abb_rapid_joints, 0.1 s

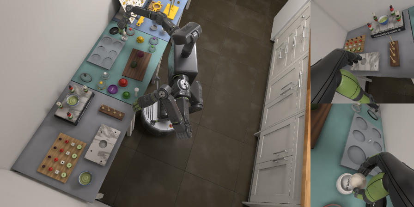R joints 48 62 -40 54 105 -76 -76, 493 -498 78, 0 0 -100, 58 82 0, 34, tips 15 22 124, 23 71 125, 6 71 125, -10 43 56, -22 42 51. L joints 107 93 -55 133 -83 105 -131, 292 367 387, 0 -1 -100, -98 -19 0, 96, tips 15 12 123, 21 -106 124, 4 -106 125, -13 -107 122, -28 -104 102. Torso joints 430. Base. Camera 354 901 1593, -10 -41 -91, -99 -2 12
T_ROB_R: MoveAbsJ [47.6,62.3,-40.3,54.4,104.7,-76.4,-75.5], vmax, fine, tool0;
T_ROB_R: g_MoveTo 34.0;
T_ROB_R: Set_thumb [15.3,21.6,124.5];
T_ROB_R: Set_index [23.5,70.6,125.2];
T_ROB_R: Set_middle [6.4,70.5,125.3];
T_ROB_R: Set_ring [-10.0,43.1,55.8];
T_ROB_R: Set_little [-21.8,41.6,50.6];
T_ROB_L: MoveAbsJ [106.8,93.1,-54.8,132.6,-83.4,104.8,-130.8], vmax, fine, tool0;
T_ROB_L: g_MoveTo 96.0;
T_ROB_L: Set_thumb [15.0,12.0,123.1];
T_ROB_L: Set_index [21.1,-105.7,124.2];
T_ROB_L: Set_middle [4.0,-106.2,125.3];
T_ROB_L: Set_ring [-12.6,-106.9,121.5];
T_ROB_L: Set_little [-28.2,-104.4,102.2];
Set_torso [429.9];
Set_base [0.0,0.0,0.0];

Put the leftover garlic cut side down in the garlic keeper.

T_ROB_R: MoveAbsJ [46.1,62.8,-40.1,55.8,105.2,-75.3,-75.2], vmax, fine, tool0;
T_ROB_R: g_MoveTo 19.4;
T_ROB_R: Set_thumb [16.2,31.9,122.8];
T_ROB_R: Set_index [22.9,65.6,124.1];
T_ROB_R: Set_middle [6.3,65.9,123.2];
T_ROB_R: Set_ring [-10.1,43.4,55.7];
T_ROB_R: Set_little [-21.0,40.8,51.2];
Set_base [0.0,0.2,0.0];
